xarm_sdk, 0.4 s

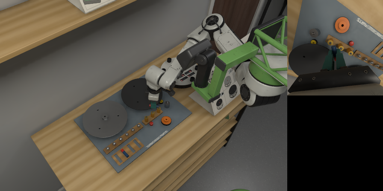R 693 221 91, 0 1 -100, -76 65 0, 13. Base. Camera 49 665 1120, 55 -32 -77, -52 -85 -1
arm.set_servo_cartesian([693.0, 220.7, 91.1, 179.7, 0.5, -130.5])
arm.set_gripper_position(116)
base.move(0.0, 0.0, 0.0)

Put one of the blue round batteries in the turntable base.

arm.set_servo_cartesian([729.5, 122.6, 97.4, 178.6, -0.5, -118.3])
arm.set_gripper_position(0)
